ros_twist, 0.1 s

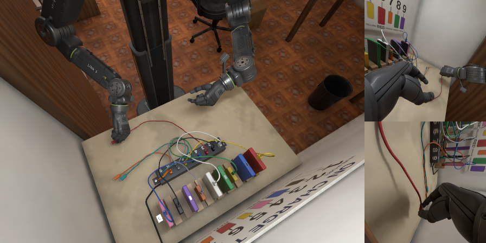R 313 -399 41, 3 -71 -70, 100 6 -2, 1, tips 12 31 104, 13 50 106, 5 38 53, -8 35 47, -18 35 42. L 378 -91 165, -64 -58 -50, -66 75 -2, 12, tips 12 -22 104, 13 -57 105, 5 -37 62, -8 -34 55, -18 -33 50. Base. Camera 671 -340 759, -35 25 -90, 57 82 1

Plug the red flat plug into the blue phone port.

right_twist: {linear: {x: 0.071, y: 0.128, z: 0.071}, angular: {x: 0.63, y: 0.25, z: -0.11}}
right_gripper: {position: 0.000}
right_thumb: {thumb_x: 0.000, thumb_y: 0.000, thumb_z: 0.000}
right_index: {index_x: 0.000, index_y: 0.000, index_z: 0.000}
right_middle: {middle_x: 0.000, middle_y: 0.000, middle_z: 0.000}
right_ring: {ring_x: 0.000, ring_y: 0.000, ring_z: 0.000}
right_little: {little_x: 0.000, little_y: 0.000, little_z: 0.000}
left_twist: {linear: {x: 0.000, y: 0.000, z: 0.000}, angular: {x: 0.00, y: 0.00, z: 0.00}}
left_gripper: {position: 0.012}
left_thumb: {thumb_x: 0.000, thumb_y: 0.000, thumb_z: 0.000}
left_index: {index_x: 0.000, index_y: 0.000, index_z: 0.000}
left_middle: {middle_x: 0.000, middle_y: 0.000, middle_z: 0.000}
left_ring: {ring_x: 0.000, ring_y: 0.000, ring_z: 0.000}
left_little: {little_x: 0.000, little_y: 0.000, little_z: 0.000}
cmd_vel: {linear: {x: 0.000, y: 0.000}, angular: {z: 0.00}}
